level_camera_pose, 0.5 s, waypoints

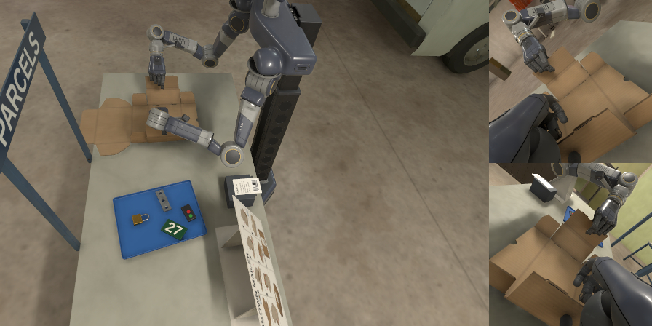R -260 992 1147, 3 99 -14, 19 -14 -97, 28, tips 16 17 106, 16 77 107, 6 43 74, -10 40 66, -21 39 59. L -209 991 886, -3 99 13, 18 13 -97, 28, tips 16 -17 106, 16 -77 108, 7 -44 74, -10 -40 66, -22 -39 59. Base. Camera 1117, 12 80 58, 99 -15 0
R435748537503599486519486403028t500500500i500500500m500500500r500500500l500500500 L448748471497599513518513403028t500500500i500500500m500500500r500500500l500500500 B500500500

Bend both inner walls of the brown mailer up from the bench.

R431751558503599486519486403028i500501500 L452751450497599514519514403027t501501500r500501500
